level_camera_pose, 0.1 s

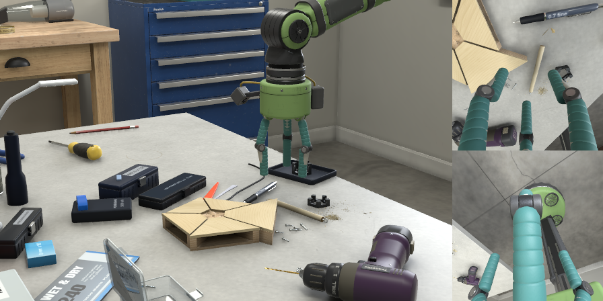R 613 117 1403, 0 100 0, 87 0 50, 102. L 94 347 1093, 0 100 0, 19 0 98, 60. Camera 1192, 0 28 96, 100 1 0
R653529601500600500587500550102 L524587523500600500519500598060

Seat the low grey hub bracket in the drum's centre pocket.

L535589529500600500507500600061
